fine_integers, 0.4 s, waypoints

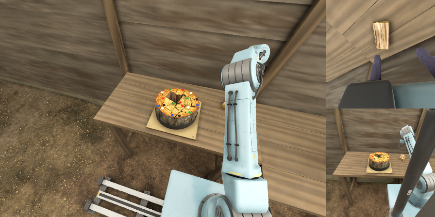R 707 -59 187, -3 -2 -100, 38 93 -3, 72. Base. Camera 12 206 733, 59 17 -79, 27 -96 0
70750,-5941,18734,-5965,-30602,361,7191,0,0,0

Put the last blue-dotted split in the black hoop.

73603,-11165,14497,-8037,-30104,444,7191,1,6,0
